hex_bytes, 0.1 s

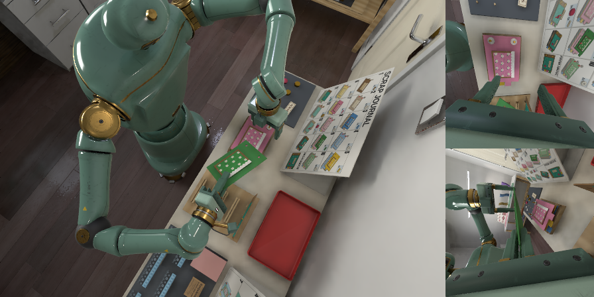R 9 725 143, 45 23 86, 30 87 -39, 8. L 141 729 307, 12 98 -13, 75 -18 -64, 78. Base. Camera 920, 0 95 31, 100 0 0

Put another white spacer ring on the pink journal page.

80D807825817822865FF26E983079675C7E18B0379800800800
